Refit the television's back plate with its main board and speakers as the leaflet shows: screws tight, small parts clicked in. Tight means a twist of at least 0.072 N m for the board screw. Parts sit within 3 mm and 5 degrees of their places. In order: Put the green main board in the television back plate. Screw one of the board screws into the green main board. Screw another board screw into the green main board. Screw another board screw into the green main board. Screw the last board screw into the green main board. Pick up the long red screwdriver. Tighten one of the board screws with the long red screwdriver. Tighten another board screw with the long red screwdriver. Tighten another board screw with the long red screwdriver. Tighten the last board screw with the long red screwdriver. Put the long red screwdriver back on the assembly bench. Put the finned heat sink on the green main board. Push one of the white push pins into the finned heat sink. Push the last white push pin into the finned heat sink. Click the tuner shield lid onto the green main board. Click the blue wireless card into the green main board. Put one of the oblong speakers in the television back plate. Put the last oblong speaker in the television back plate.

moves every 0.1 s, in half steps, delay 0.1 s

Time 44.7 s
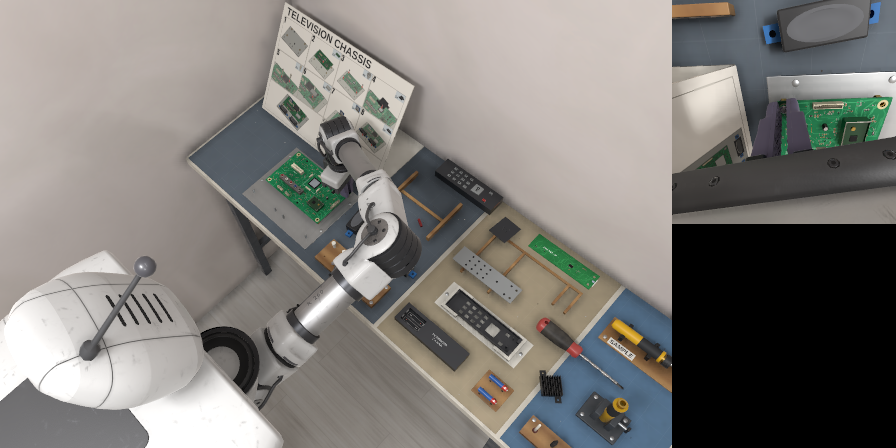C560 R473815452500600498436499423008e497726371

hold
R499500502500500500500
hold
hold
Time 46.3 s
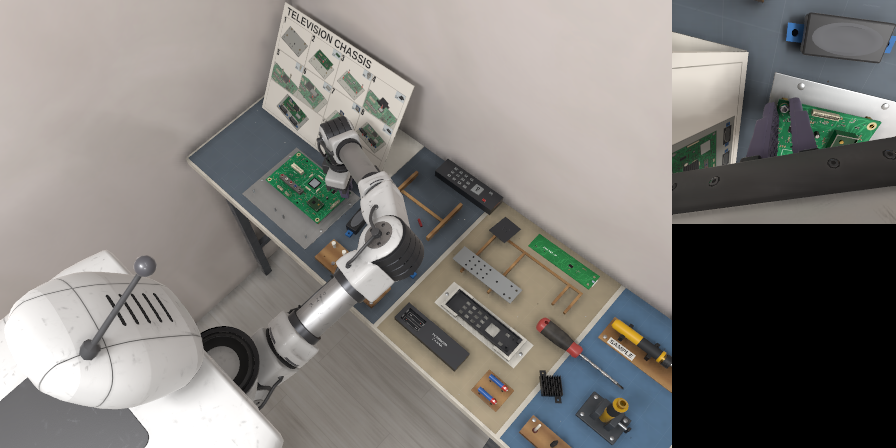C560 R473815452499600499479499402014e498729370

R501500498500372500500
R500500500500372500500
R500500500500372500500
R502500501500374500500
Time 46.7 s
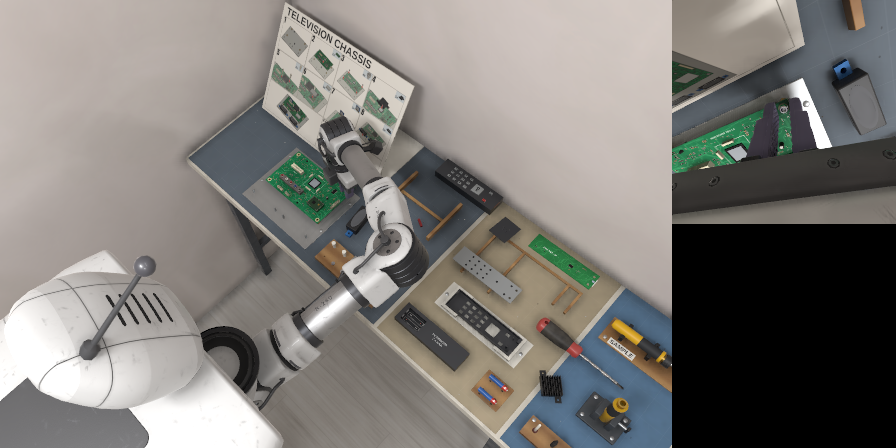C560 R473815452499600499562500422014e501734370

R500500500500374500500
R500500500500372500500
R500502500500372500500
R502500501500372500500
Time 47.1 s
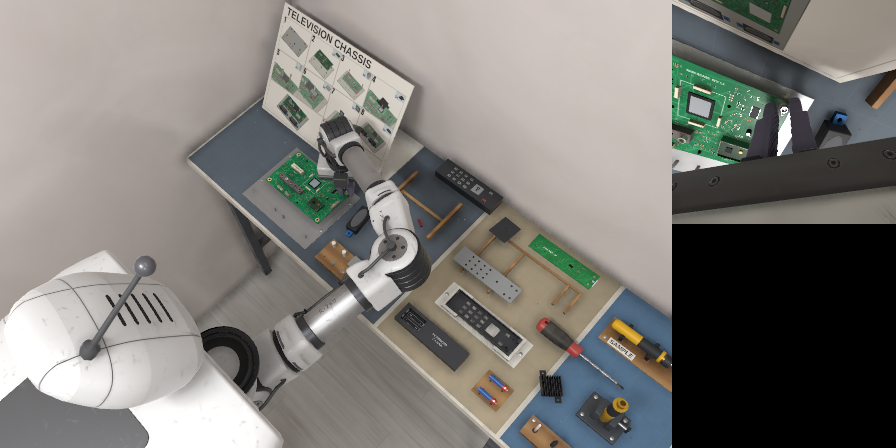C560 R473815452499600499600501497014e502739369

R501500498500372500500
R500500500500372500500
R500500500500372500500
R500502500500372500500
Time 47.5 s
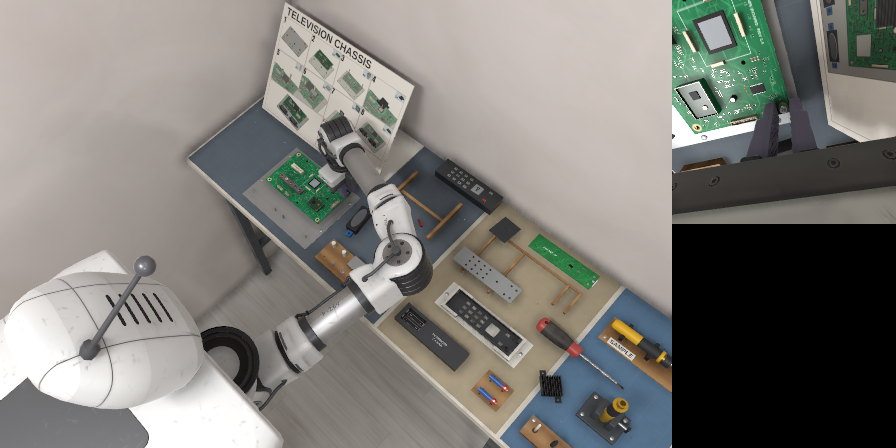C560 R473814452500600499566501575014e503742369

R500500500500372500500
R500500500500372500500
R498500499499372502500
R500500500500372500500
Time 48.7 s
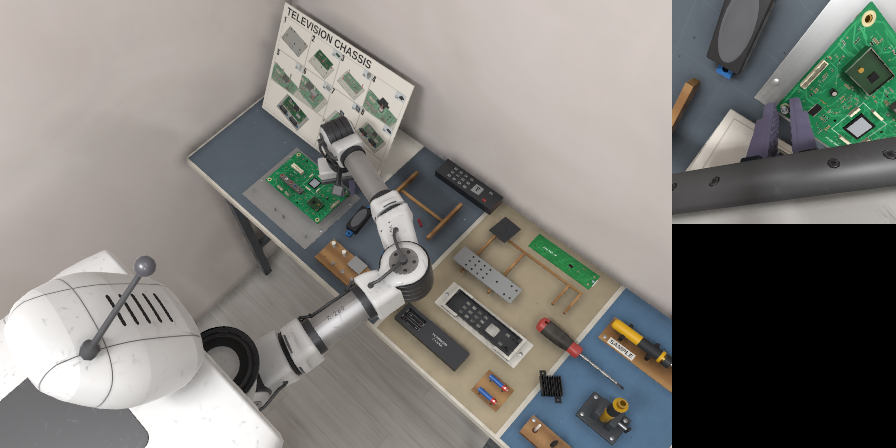C560 R473815452500600499401499486010e504749369

hold
hold
R500500500500526500500
R500500500500572500500
R500500500500610500500
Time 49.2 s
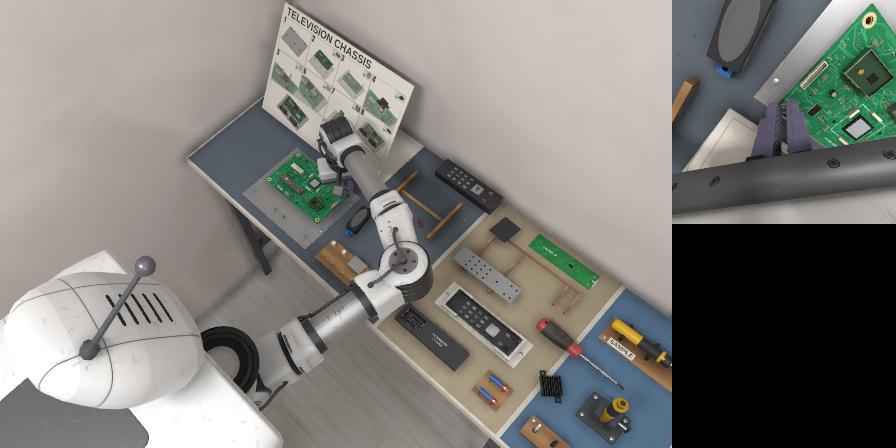C560 R473815452500600499400499490008e504749369

R500500500500626500500
R500500500500628500500
R500500500500628500500
R500500500500628500500
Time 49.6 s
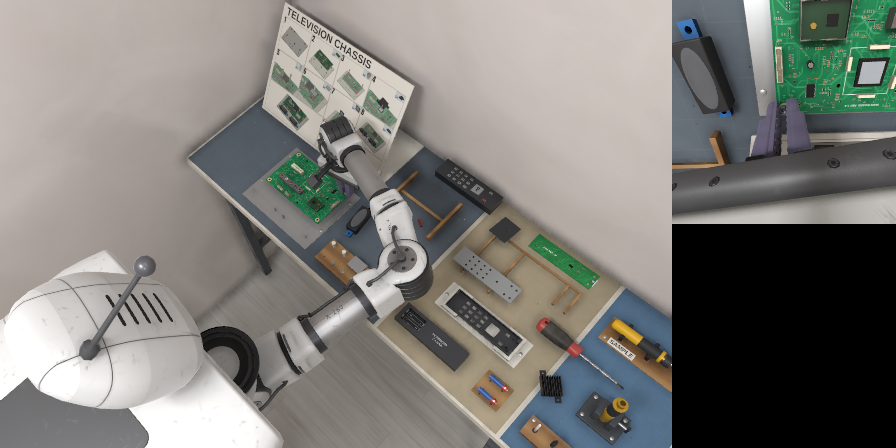C560 R473815452499600499424500565008e504747369

R500500500500628500500
R500500500500628500500
R500500500498628499500
R500500500498628499500
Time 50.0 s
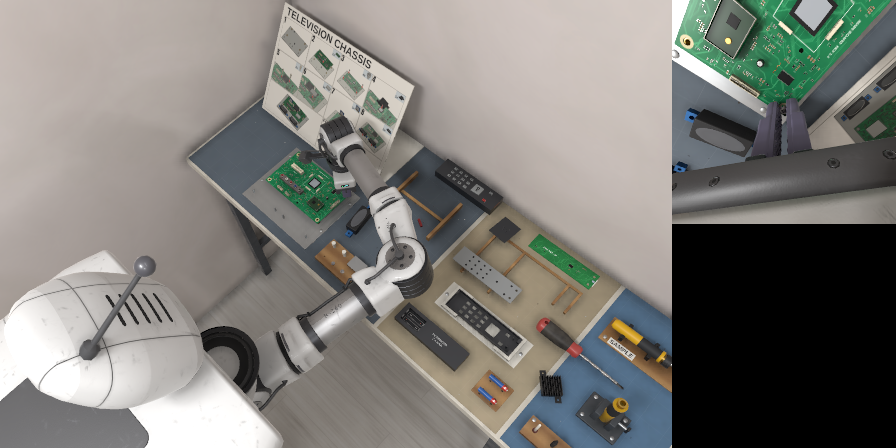C560 R473815452499600499501501600008e504745369

R500500500501628498500
R500500500501628498500
R500500500500628500500
R500500500500628500500
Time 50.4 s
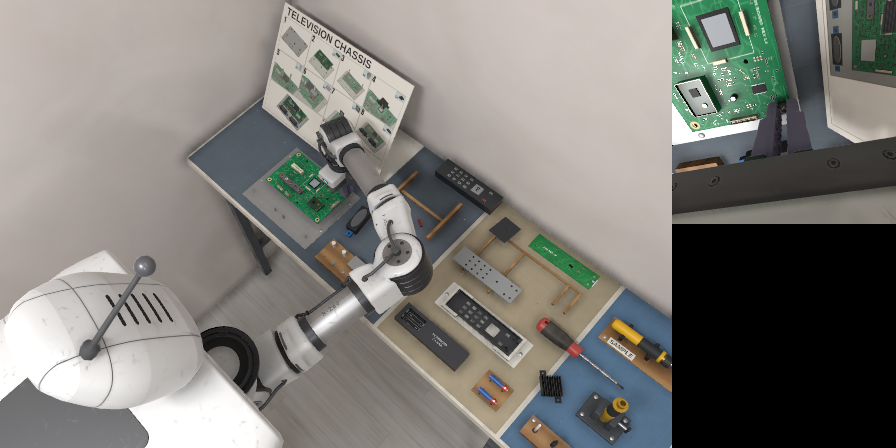C560 R473815452500600499571501571008e503741369

R500500500500628500500
R500500500500628500500
R500500500500628500500
R500500500500626500500
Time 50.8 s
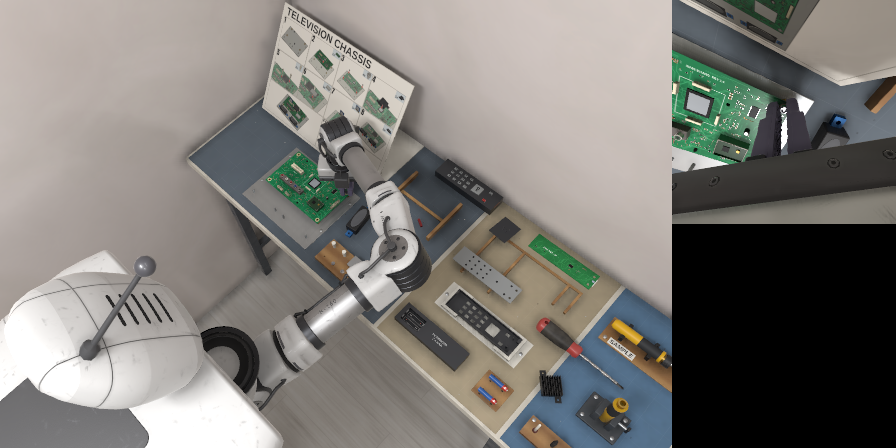C560 R473815452499600499598501480008e502738369

R500500500498628499500
R500500500498628499500
R500500500500628500500
R499500502501626498500e492482502
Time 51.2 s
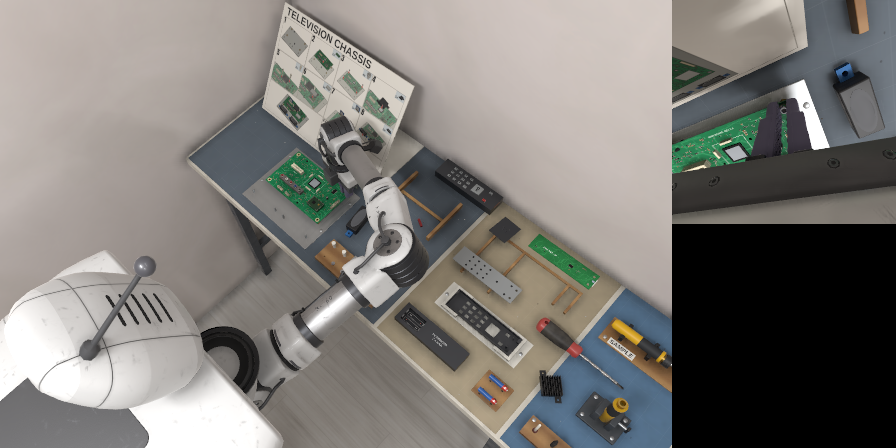C560 R473815452499600498547499412008e500734370

R499500502501628498500
R499500502500628500500
R499500502500628500500
R499500502500602500500
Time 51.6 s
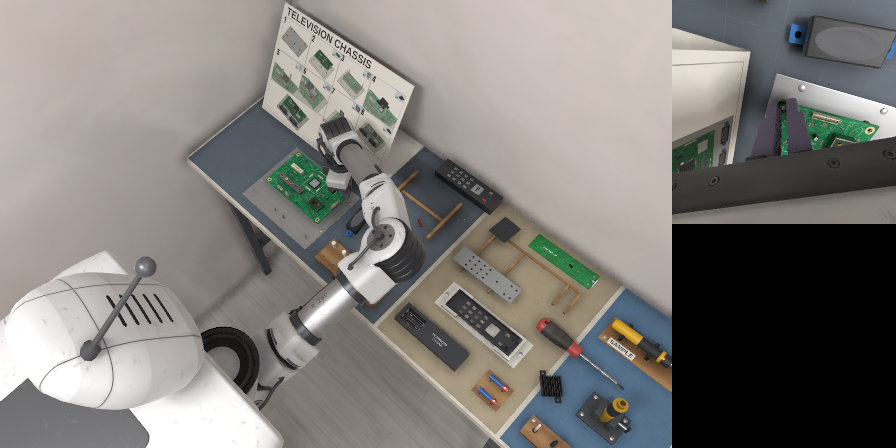C560 R473815452500600499462499407008e498729370

R499500502500554500500
hold
hold
R499500502502500501510
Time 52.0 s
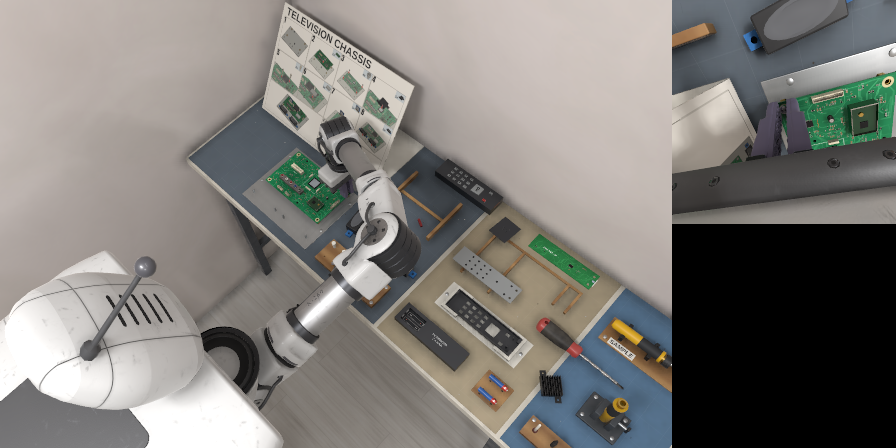C560 R473815452500600498425499434008e497727371

R499500502502500501506
hold
hold
R500500500500490500500
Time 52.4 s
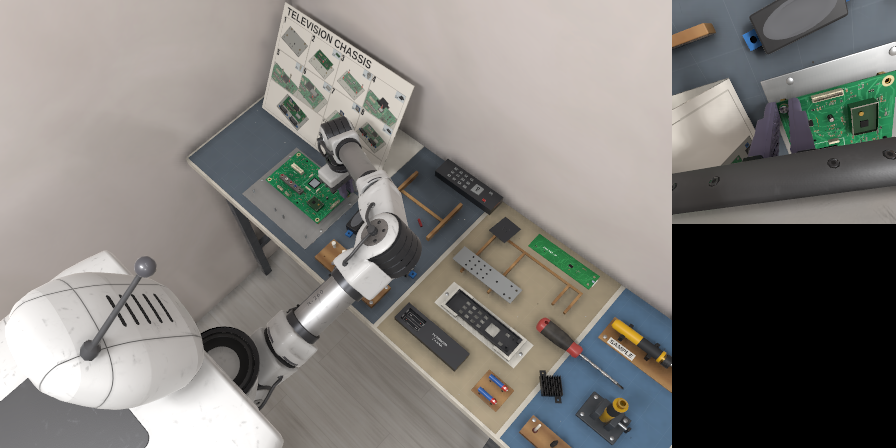C560 R473815452499600499425499434018e497727371

R500500500500450500500
R500500500500406500500
R500500500500380500500
R501500498500374500500
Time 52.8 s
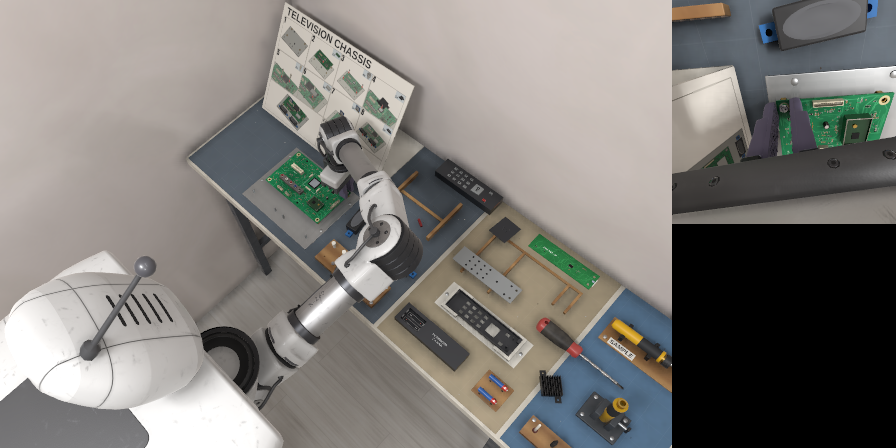C560 R473815452499600499449499414014e498729371

R501500498500372500500
R500500500500372500500
R500500500500372500500
R500500500500372500500
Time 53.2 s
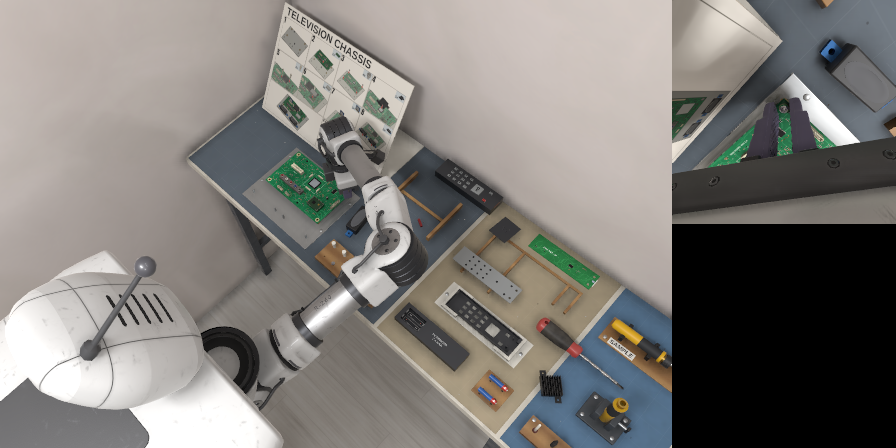C560 R473815452499600499533499406014e500734370

R501500498500372500500
R500500500500372500500
R502500501500372500500
R500502500500372500500
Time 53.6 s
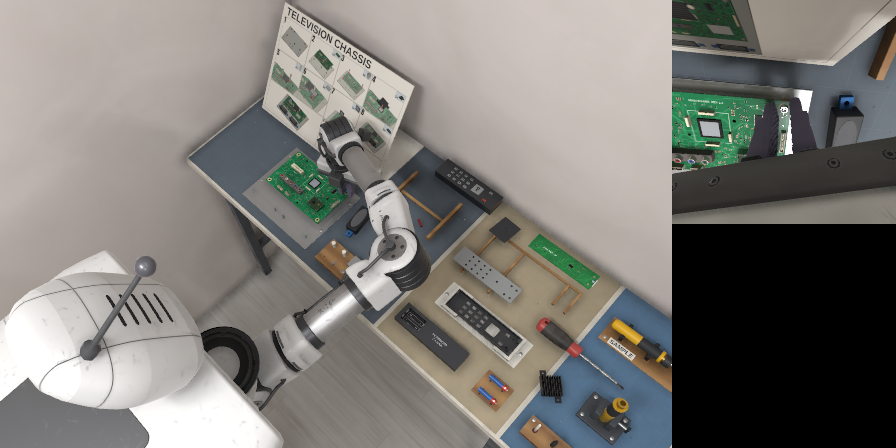C560 R473815452500600499594500465014e502738369

R500500500500372500500
R500500500500372500500
R502500501500372500500
R501502498500374500500
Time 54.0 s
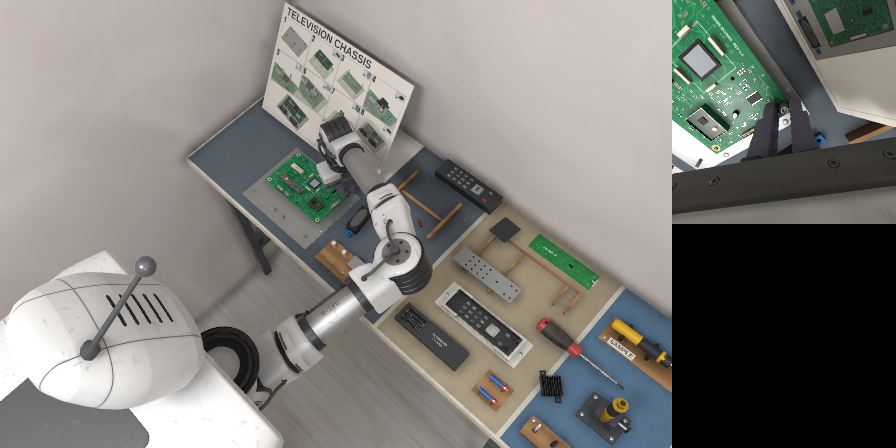C560 R473815452500600499586501550014e503742369

R500500500499372502500
R500500500500372500500
R500500500500372500500
R498500499500372500500
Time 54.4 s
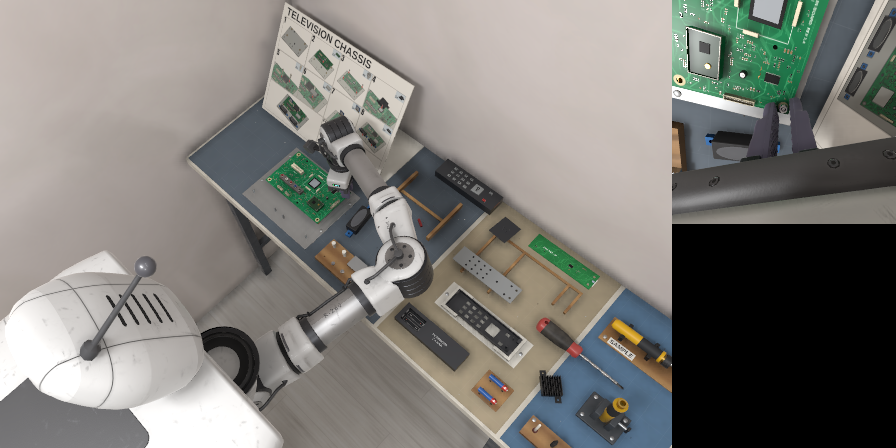C560 R473815452500600499517501599014e504745369

R499500502500372500500
R500500500500372500500
R500500500498372499500
R500500500498372499500
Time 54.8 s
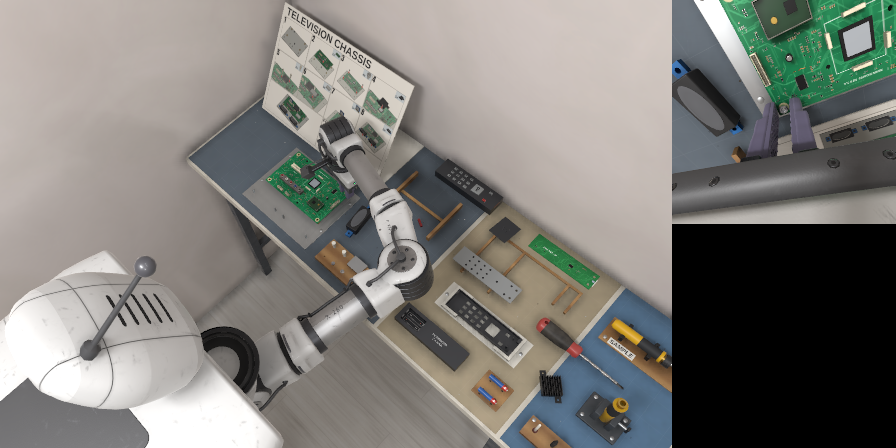C560 R473815452500600499435500576014e504747369

R500500500500372500500
R500500500499380502486
R500500500499422502500
R500500500500466500500
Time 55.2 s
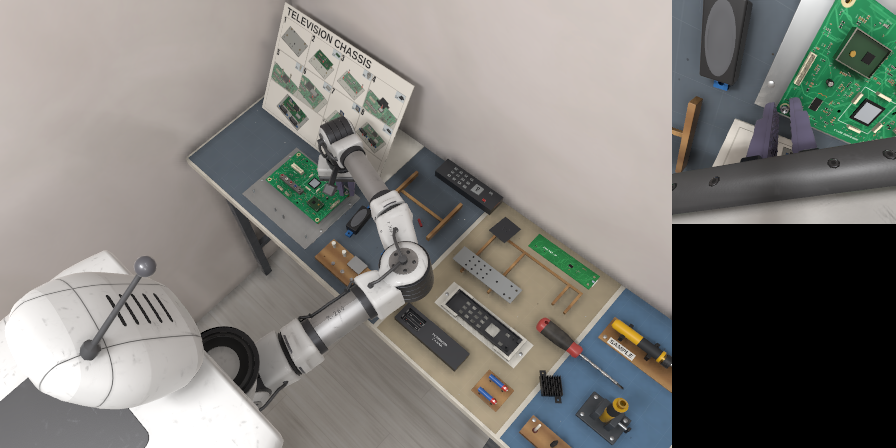C560 R473815452500600499400500509014e505749369

hold
hold
hold
R500500500500510500500
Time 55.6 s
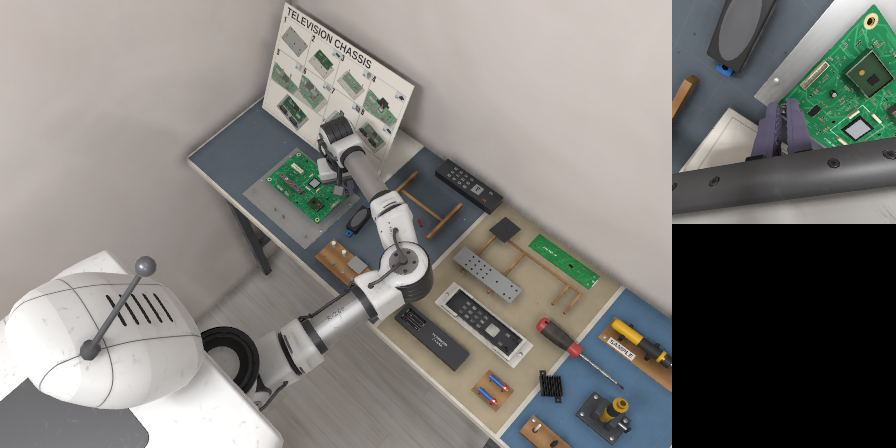C560 R473815452500600499401499484008e504750369

R500500500500550500500
R500500500500594500500
R500500500500620500500
R500500500500626500500
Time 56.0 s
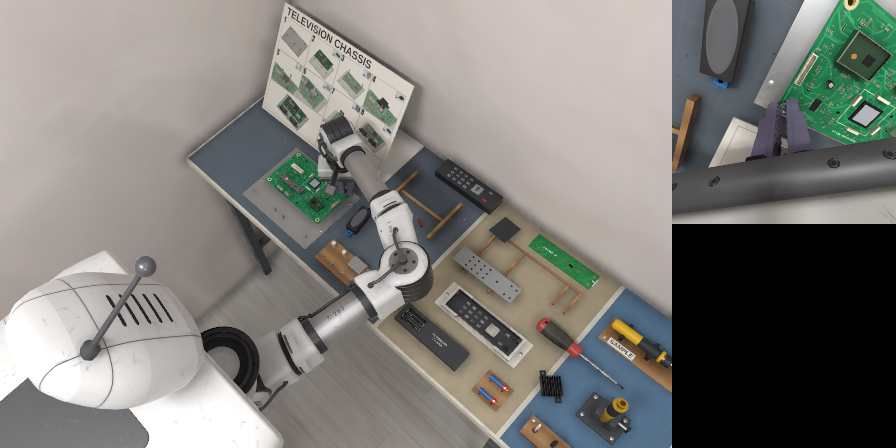C560 R473815452499600499401500516008e504749369

R500500500500628500500
R500500500500628500500
R500500500500628500500
R500500500500628500500
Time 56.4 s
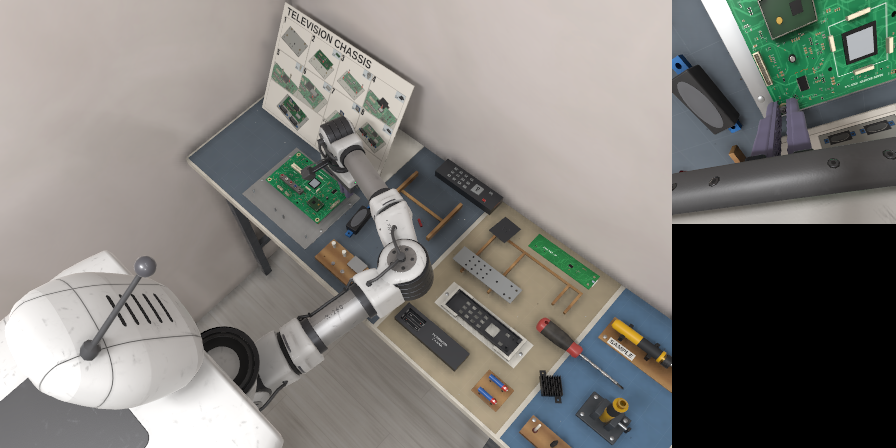C560 R473815452500600499449501586008e504747369

R500500500500628500500
R500500500500628500500
R500500500500628500500
R500500500500628500500
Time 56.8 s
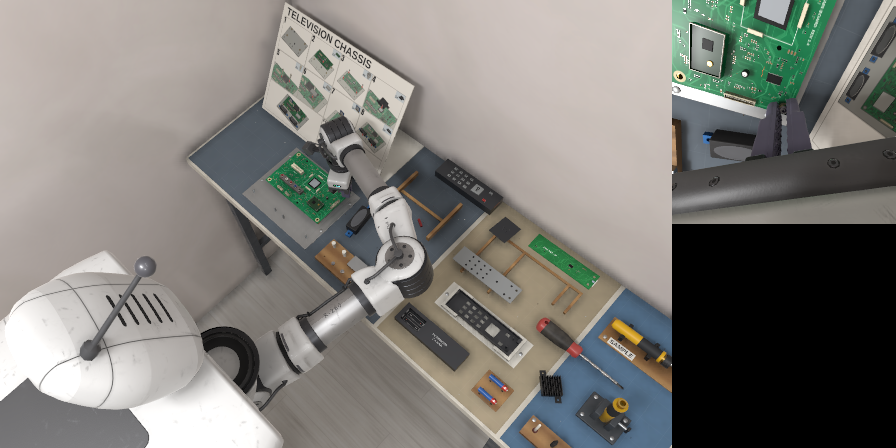C560 R473815452499600499533501594008e504744369

R500500500498628499500
R500500500498628499500
R500500500501628498500
R500500500501628498500
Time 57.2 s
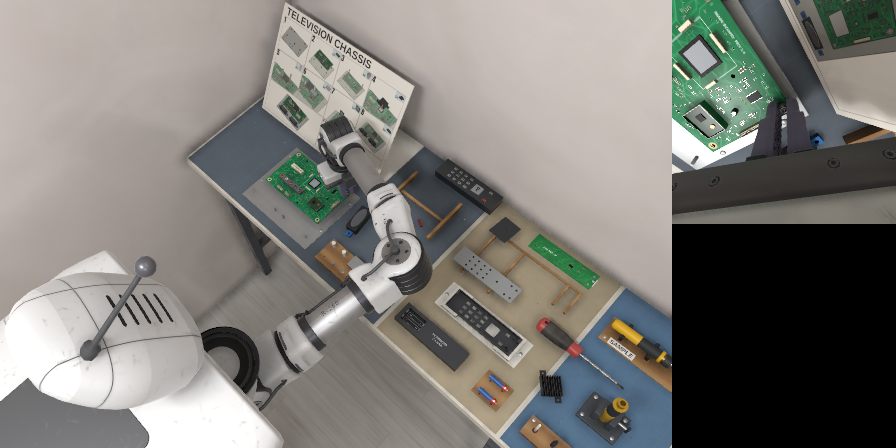C560 R473815452499600498594501534008e503741369

R500500500500628500500
R500500500500628500500
R500500500500628500500
R500500500500628500500
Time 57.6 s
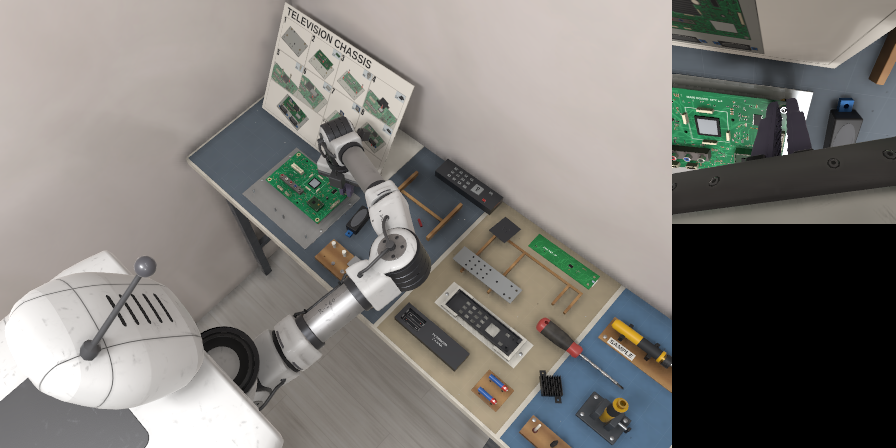C560 R473815452499600499591500459008e502737369

R500500500500628500500
R500500500500628500500
R499500502498628499500
R499500502498626499500
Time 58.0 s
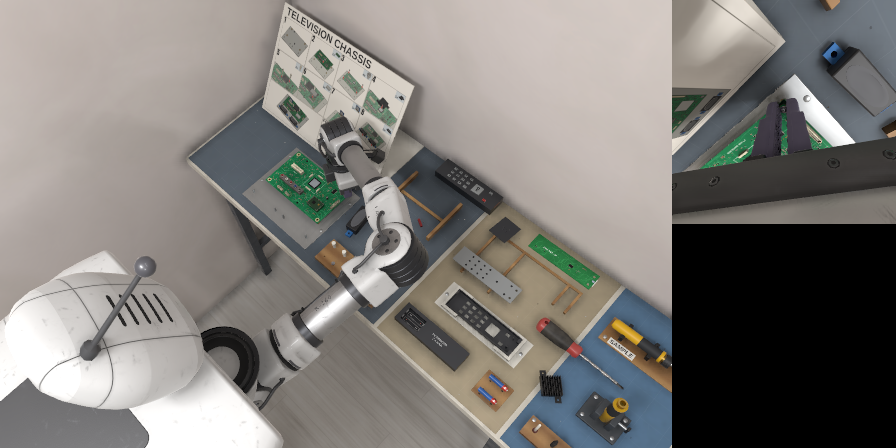C560 R473815452499600499516499401008e500733370

R499500502500626500500
R500500500501620498500e491480504
R500500500501580498500
R500500500500534500500
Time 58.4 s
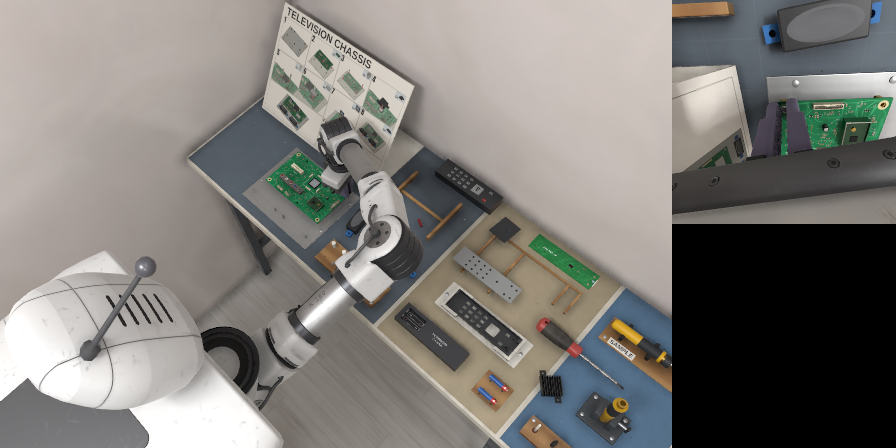C560 R473815452500600499436499424008e498728371

hold
hold
R499500502500500500510
R499500502500500500506
hold
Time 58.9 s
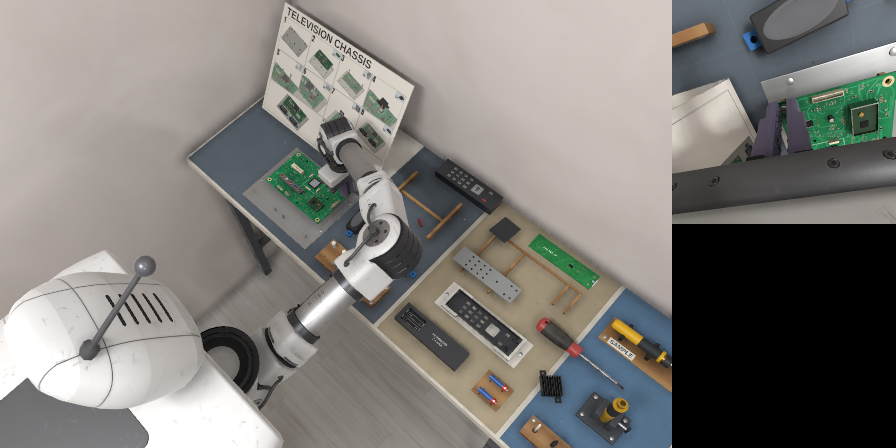C560 R473815452500600499425499434008e497727371

hold
hold
hold
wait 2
R499478494500486500500
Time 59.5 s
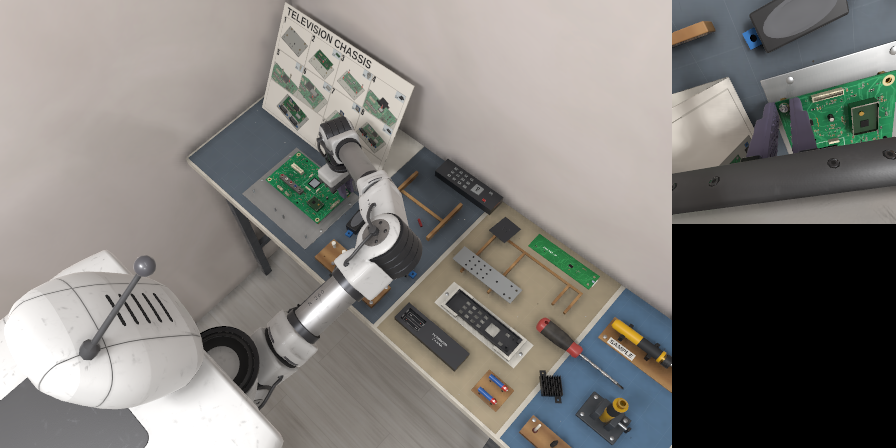C560 R473815452500600499425499434014e497727371

R499456487500466500500
R497446472500434500500e523502465
R494454458500406500500e540534456
R492468452499386502500e542546456
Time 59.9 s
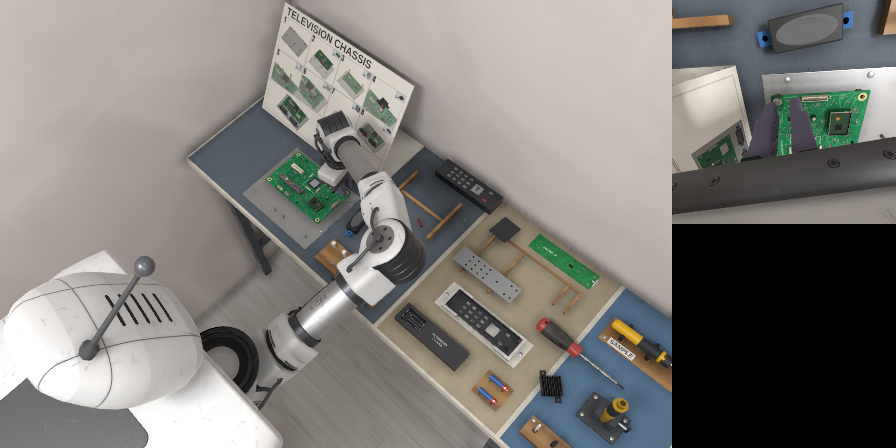C560 R472807448500600499449499414014e499726367

R492476452500380500500e533532459
R491486454500378500500e524516463
R492490457500376500500e519512467
R494494461497376501500e518514469
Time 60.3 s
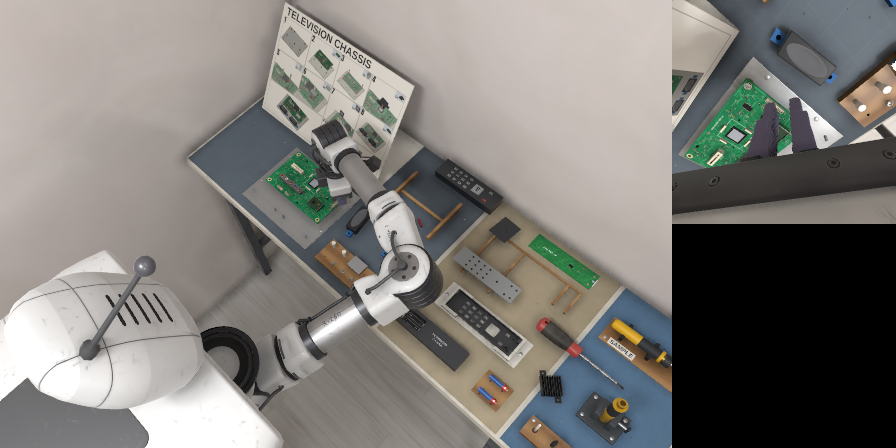C560 R470803439500600499528499404014e506732359

R493496462498378499500e517520473
R495498463500378500500
R494500465499378502500
R494500465499376502500
